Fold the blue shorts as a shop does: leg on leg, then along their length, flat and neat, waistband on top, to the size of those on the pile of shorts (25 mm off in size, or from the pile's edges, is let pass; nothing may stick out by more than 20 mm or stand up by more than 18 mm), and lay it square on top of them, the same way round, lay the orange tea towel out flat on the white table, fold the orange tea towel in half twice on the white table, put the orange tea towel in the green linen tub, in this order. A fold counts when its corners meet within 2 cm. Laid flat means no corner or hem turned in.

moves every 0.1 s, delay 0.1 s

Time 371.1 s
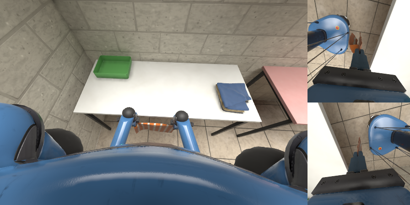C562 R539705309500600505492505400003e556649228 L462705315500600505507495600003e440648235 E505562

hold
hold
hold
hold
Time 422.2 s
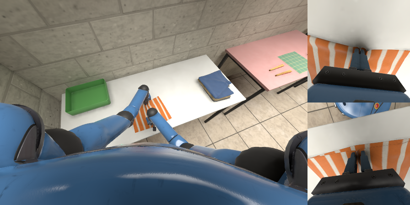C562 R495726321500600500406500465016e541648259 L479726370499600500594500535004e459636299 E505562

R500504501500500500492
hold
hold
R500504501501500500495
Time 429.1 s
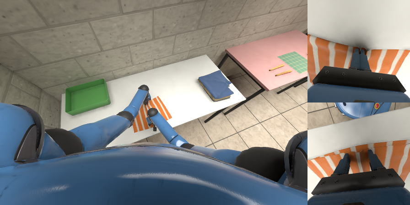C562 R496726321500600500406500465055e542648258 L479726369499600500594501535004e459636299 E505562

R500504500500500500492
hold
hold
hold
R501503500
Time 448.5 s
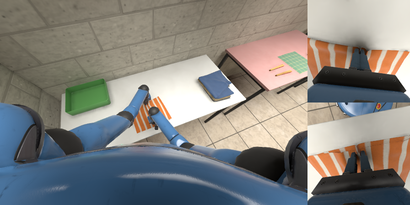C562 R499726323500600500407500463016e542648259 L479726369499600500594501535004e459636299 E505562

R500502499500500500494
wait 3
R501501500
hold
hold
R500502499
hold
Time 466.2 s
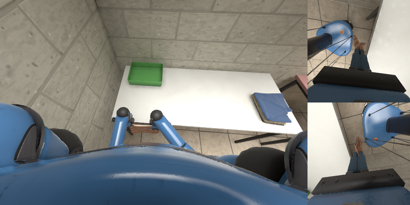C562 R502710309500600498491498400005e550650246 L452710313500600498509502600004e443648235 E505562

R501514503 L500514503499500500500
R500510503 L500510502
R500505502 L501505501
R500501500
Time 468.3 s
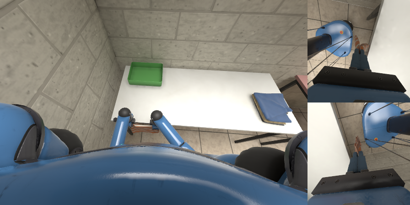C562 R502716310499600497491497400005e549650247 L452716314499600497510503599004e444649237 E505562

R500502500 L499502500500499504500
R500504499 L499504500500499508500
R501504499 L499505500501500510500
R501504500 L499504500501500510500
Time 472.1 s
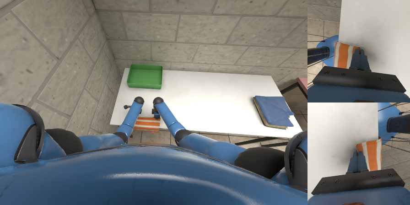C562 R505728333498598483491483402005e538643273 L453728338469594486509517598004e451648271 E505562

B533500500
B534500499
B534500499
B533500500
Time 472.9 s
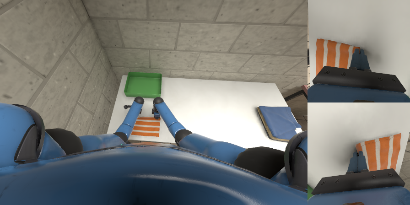C562 R505728333498598482491482402005e538643273 L453728338469594486509518598004e451647271 E505562

B515500500
B510500500
B505500500
hold
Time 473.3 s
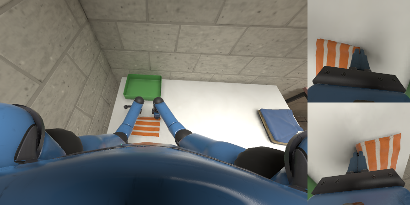C562 R505728333498598482491482402005e538643274 L453728337469594486509518598004e451647272 E505562

hold
hold
hold
hold
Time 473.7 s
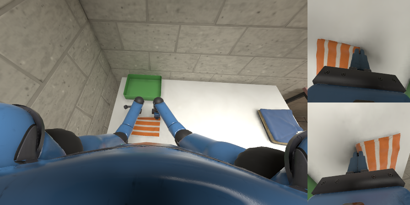C562 R505727333498598483491483402005e538643275 L453728338469594486509517598004e451648273 E505562

R500503503499500500500 L501502503499499497500
R500505505498500500500 L501504505497498494500
R500505506498500500500 L501505505497498492500
R500504506498500500500 L501505505497498493500
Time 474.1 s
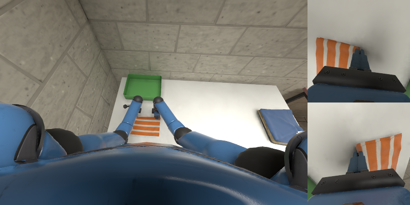C562 R505729335498598481491481402005e537642278 L453729339475595483509520598004e451647275 E505562

R500502503 L500503503498499496500
hold
hold
hold
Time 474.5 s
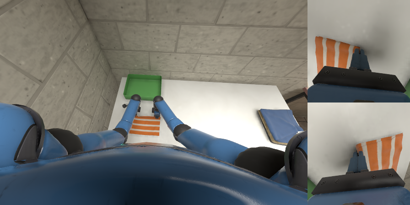C562 R505730336498598479491479403005e536640281 L454730340481596481508521597004e450646278 E505562

hold
R499500500500499500508 L500500500500500499510
R499500501500499500525 L500500501500500498526
R500500502 L500500501500499497500
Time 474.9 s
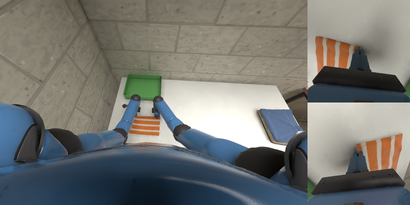C562 R505730336498598479492479403005e536640281 L454730340482596481509521597004e450646278 E505562

R500499503 L501499503501499497500
R501498509501500500500 L501498508501499496500
R501498514502500499500 L501497513502499496500
R501497513503500499500 L501497513502499496500
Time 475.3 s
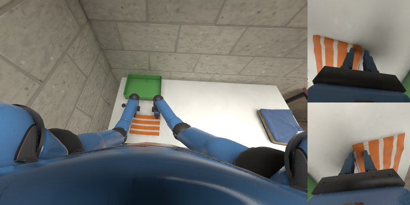C562 R506730339498598480492480402030e535639283 L454730343487598482508519598030e450646279 E505562

R501496510503500500500 L501496510502500495500
R501494506504500500500 L500494506504500496500
R500491502504500500500 L500492502505499497500
R500488498504500500500 L500488499504499497500
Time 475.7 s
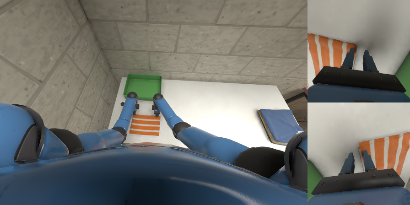C562 R506728342499599485492485401030e535638283 L454728346494599487509514599030e449646279 E505562

R500486498505500499500 L500486498504500497500
R500487498504500499500 L501486499504500497500
R500487498503500500500 L500487498503500498500
R500488499503500500500 L500488498503500499500
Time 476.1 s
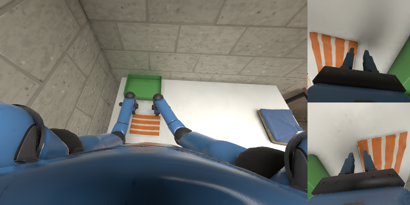C562 R506722342500600492492492401030e537642277 L454722347498600493509508599030e447648274 E505562

R500491498502500500500 L500491498502500499500
R500495499501500500500 L500495499
hold
hold
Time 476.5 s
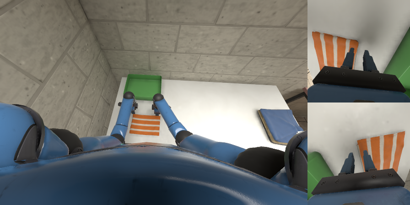C562 R506718342500600495492495400030e539644274 L454718346499600495509505599030e447648270 E505562

hold
hold
R500500493501500504503
R500501486502501510505
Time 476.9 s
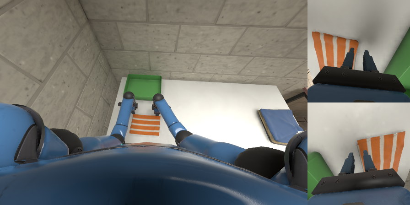C562 R506718341499600495492495400030e539643273 L454719346499600495509505599030e447648270 E505562

R500503480502501514500
R500503477502500517503
R500503475502500518500
R500502475503501518503
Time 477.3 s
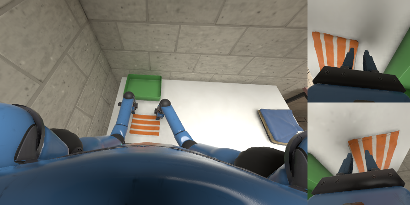C562 R506720332476597498492496400038e545648262 L454718346499600495509505599030e447648270 E505562

R500502476503501518500
R500502475502501518503
R500502475502500518500
R501502475502500518503
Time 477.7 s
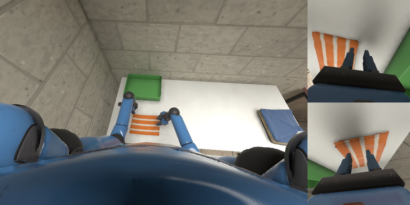C562 R506720321451587502492498400044e552650246 L454718346499600495509505599030e447648270 E505562

R501501475502501518500
R501501475503501518500
R501501477502500517500
R501501480502500515503
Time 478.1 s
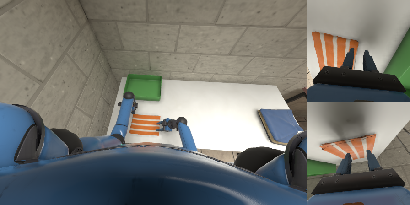C562 R506721310429570506491499400047e553650234 L454718346499600495509505599030e447648270 E505562

R501500484502500512500
R500500488501500508500
R500500494500500504500
hold
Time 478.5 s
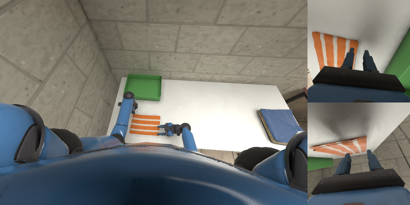C562 R506721304419558507491500400050e552649230 L454718346499600495509505599030e447648270 E505562

hold
R500500500500500500500
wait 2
R499500499500500499496 L509499499501500499497
R498500498500500497489 L520499498
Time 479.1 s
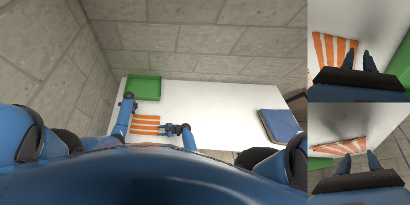C562 R507721304419558507491500400050e552649229 L455718346499600495509505599030e447648270 E505562

R498501496500500496500 L529500497501500500500
R498502496499501495481 L534500497501500500500
R498502496499500495500 L535499496502500499500
R498502497500500495486 L535499496502500499490
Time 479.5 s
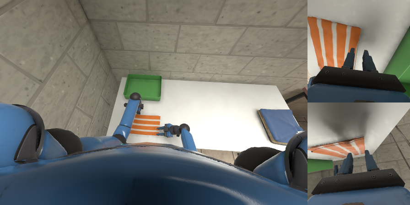C562 R505722302423563507491500400031e553649227 L468718345499600497509503600027e449648270 E505562

R497502496500500494500 L535500495
R496502496500500494494 L535500495501500499496
R497503496499500495500 L534500495502500499500
R497503495499500495495 L534501494501500499497
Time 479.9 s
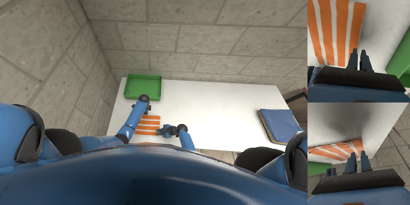C562 R504723301428570507491500400017e555648225 L483718342500600499509501600013e452648270 E505562

R497503495500500494500 L534504494
R497503495500500494496 L534506494
R496503496499500494500 L533509492500500500500
R496504495499500494500 L532511492500500500491
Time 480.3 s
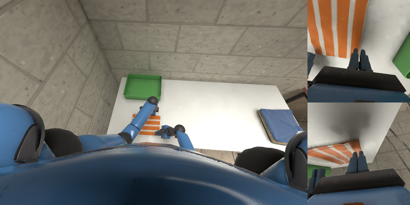C562 R503724299435576506491500400006e557648224 L499721340500600500509500600010e457647272 E505562

R496504496500500495500 L529513492
R497503496500500496494 L526512493
R497502497500500496500 L521510494
R498502497500500497500 L516507496
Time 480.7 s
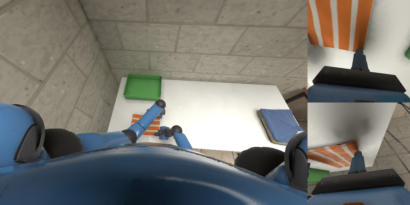C562 R501726297441581506491500400000e559648224 L511726336500600500509500600000e463645275 E505562

L508503498
L502500499
hold
hold
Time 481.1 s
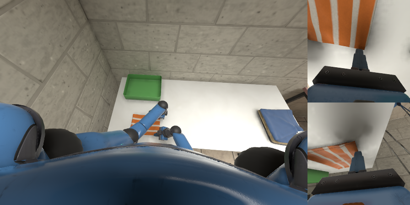C562 R501727296442582506491500400000e559648224 L514728335500600500509500600000e465644277 E505562

L500500500
hold
R500501500 L500501500
R500502500 L500503500
R499503500499500499500 L500505500
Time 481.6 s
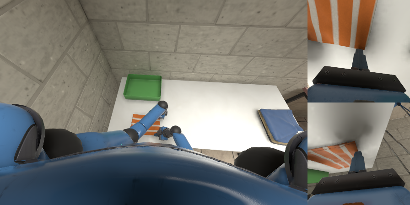C562 R501727296442582506491500400000e559648224 L514728335500600500509500600000e465644277 E505562

R499504500 L500505500
R500504500 L500505500
R501504500 L500505500
R500504500 L500505500
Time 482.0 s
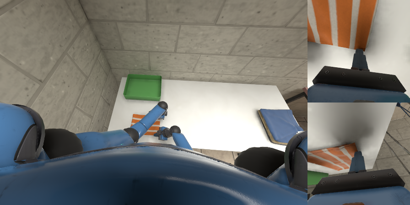C562 R500728296443582505491499400000e559648225 L514730335500600500509500600000e466644277 E505562

R500504500 L500505500
R500504500 L501504500
L500502500
L500501500
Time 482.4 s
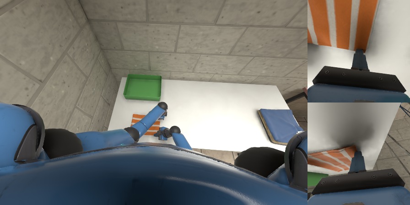C562 R501730296443582505491500400000e559648226 L514732335500600500509500600000e467644278 E505562

hold
hold
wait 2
R500501500
L500501500
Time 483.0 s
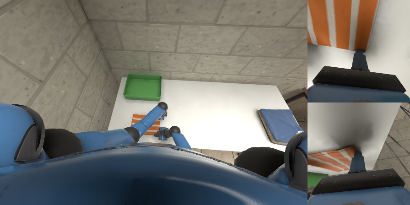C562 R500731296443582505491500400000e559648226 L514733335500600500509500600000e467643279 E505562

R500501500 L500502500
R500501500
R500501500 L500501500
R500501500
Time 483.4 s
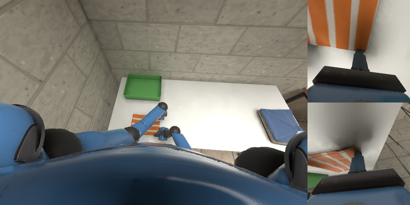C562 R501731296443582505491500400000e559648226 L514733335500600500509500600000e467643279 E505562

R500501500
R500501500
L499501500
R500502500
R500501501 L500501500
R500501503 L500502500
R500501504
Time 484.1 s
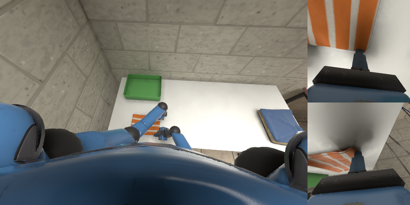C562 R501731297443582505491500400000e559648226 L514733336500600500509500600000e467643279 E505562

R500501503
R500501503
R500501503
R500502503
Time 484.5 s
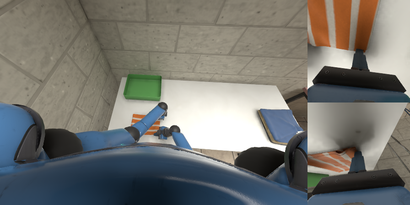C562 R501731298443582505491500400000e558649228 L514734336500600500509500600000e467643279 E505562

R500502503 L500501500
R500501503
R500501503
hold
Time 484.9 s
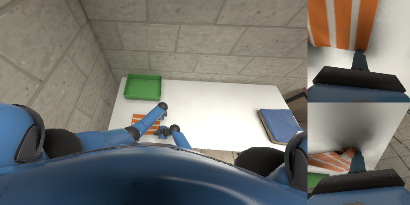C562 R500731299443582505491500400000e558649229 L514733336500600500509500600000e467643279 E505562

hold
R500501501
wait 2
R500501502
R500501503
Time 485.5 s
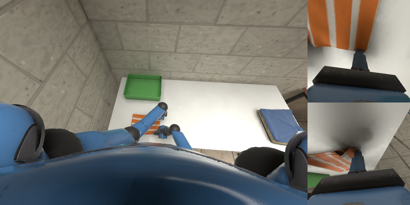C562 R500731300443582505491499400000e557649229 L514733336500600500509500600000e467643279 E505562

R500501504
R500502504 L500502500
R501502504
R501501503
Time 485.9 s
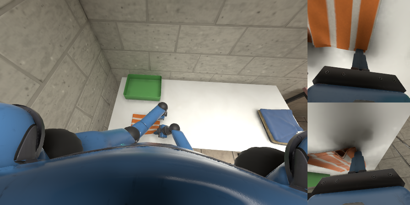C562 R500731301443582505491500400000e557649230 L514734336500600500509500600000e467643279 E505562

L500501500
R500501501
R500501501
hold
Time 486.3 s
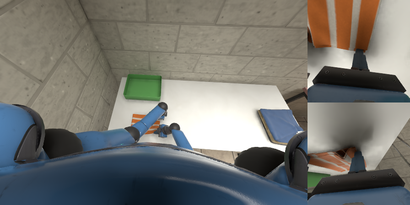C562 R501731302443582505491500400000e557649231 L514733336500600500509500600000e467643279 E505562

hold
R500501500501499500500 L500501500499500500500
R500500500503499500500 L500501500496499500500
R500499500504500499500 L500501500493499500500
R500499500504500499500 L500501500493500501500
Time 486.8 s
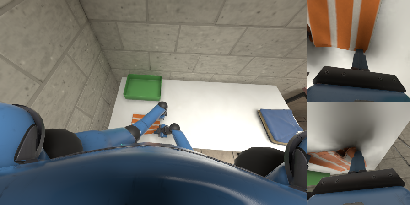C562 R501731302443582507492502400000e557649230 L514733336500600496508504600000e468643280 E505562

R500498501504500500500 L500501499493500501500
R500498501504500500500 L500501499493500500500
R500499500503500500500 L499501500495500500500
hold
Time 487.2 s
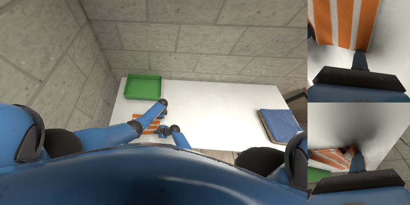C562 R501731302444582512492508401000e558649228 L514733335499599486508514599000e471639286 E505562

hold
R500500502 L500501499
R501500505
R501499507
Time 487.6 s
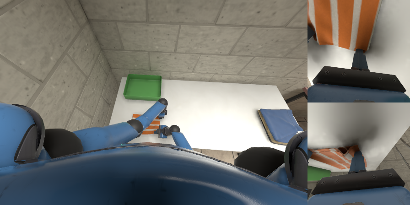C562 R501731303444582512492509401000e558648227 L514733335499599485508515599000e472639288 E505562

R501499508
R501499508
R501499507
R500499506
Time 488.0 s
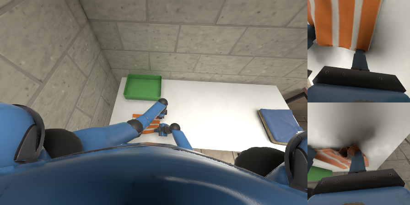C562 R501730306444582512492509401000e557649230 L514733335499599485508515599000e472639287 E505562

R500500504
hold
hold
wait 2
R501494499 L499493499499500500510
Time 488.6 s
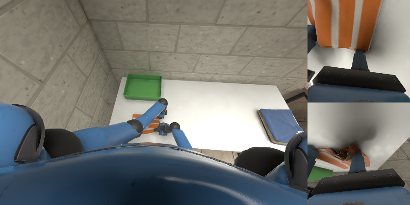C562 R501730307444582512492509401000e556649231 L514733335499599485508515599000e472639287 E505562

R502488497 L499485499499500500515
R503488494499501500500 L498480500500499497500
R504491490 L496479498500497494528
R505493486 L492480494500493491500
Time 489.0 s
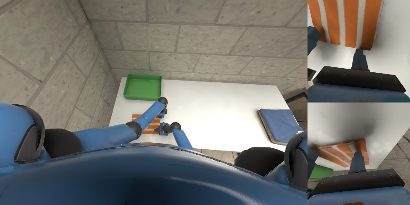C562 R502726306444582512491508401000e557649228 L514728335501599485508515599005e469641284 E505562

R506496482 L488483490501490488520
R506499481 L487489486501490487500
R506500481 L488493484501492488505
R506500483 L490496482501495493500
